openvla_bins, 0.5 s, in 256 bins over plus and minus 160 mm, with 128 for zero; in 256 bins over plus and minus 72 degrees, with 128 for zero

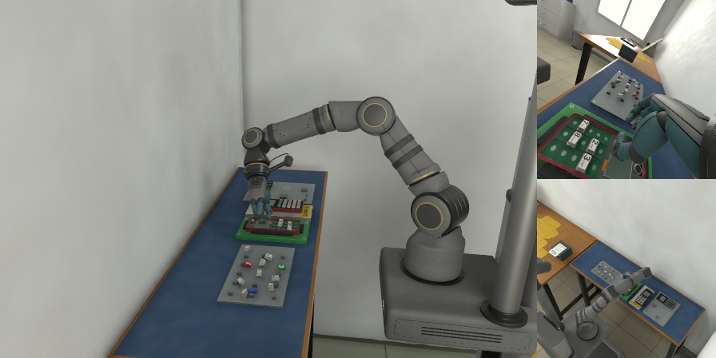R -4 108 1138, 25 95 20, -30 27 -91, 11, tips 14 23 90, 14 56 91, 5 36 62. Base. Camera 538, 0 -94 -35

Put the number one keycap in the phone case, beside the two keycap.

95 162 99 133 135 129 35 128 128 128 128 128 128 128 128 128 128 128 128
